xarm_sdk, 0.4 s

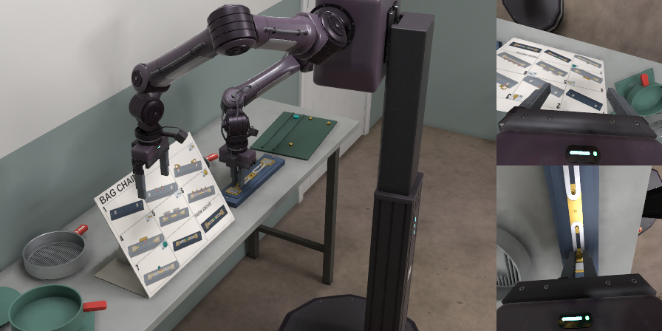R 393 15 42, 0 0 -100, -99 15 0, 13. L 433 462 288, 0 0 -100, 0 100 0, 110. Base. Camera -409 1855 1259, 33 -80 -50, -93 -38 -2
right.set_servo_cartesian([392.9, 15.4, 41.7, 179.9, -0.1, -98.8])
right.set_gripper_position(101)
left.set_servo_cartesian([433.2, 462.4, 288.2, -179.9, -0.1, 180.0])
left.set_gripper_position(850)
base.move(0.0, 0.0, 0.0)

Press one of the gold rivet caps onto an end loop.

right.set_servo_cartesian([392.9, 14.9, 42.5, 179.8, 0.0, -98.9])
right.set_gripper_position(0)
left.set_servo_cartesian([434.7, 462.9, 287.6, -180.0, -0.1, 180.0])
base.move(-0.2, -0.1, 0.0)
